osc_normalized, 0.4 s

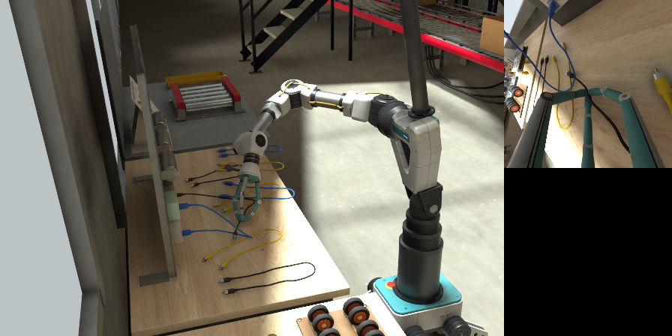R 681 -35 27, 35 66 -67, -32 -59 -74, 1, tips 0 -8 200, 7 3 200, -4 3 200. Base. Camera 963 1562 986, -18 -88 -43, -97 23 -7

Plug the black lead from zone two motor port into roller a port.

[-0.008, -0.193, -0.072, 0.000, 0.000, 0.000, 0.98, 0.000, 0.000, 0.000, 0.000, 0.000, 0.000, 0.000, 0.000, 0.000, 0.000, 0.000, 0.000]
